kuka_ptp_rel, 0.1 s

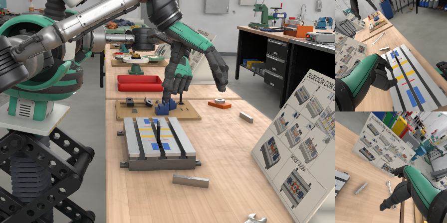R joints 116 90 -77 112 -92 83 -158, 467 -400 258, 0 1 -100, 100 0 0, 96, tips 15 -12 123, 21 106 124, 4 106 125, -13 107 122, -28 104 102. L joints 96 34 -79 104 109 -66 -10, 413 -44 138, -25 -4 -97, -15 99 0, 13, tips 15 -27 124, 15 -66 125, 6 -43 74, -10 -40 66, -21 -39 60. Torso joints 201. Base. Camera 403 -1261 437, 1 96 -27, 100 0 4

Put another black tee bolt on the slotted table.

L: PTP_REL {A1 -0.90, A2 3.23, A3 1.15, A4 0.43, A5 1.19, A6 -1.56, A7 -2.65}
L: GRIP(13.0)
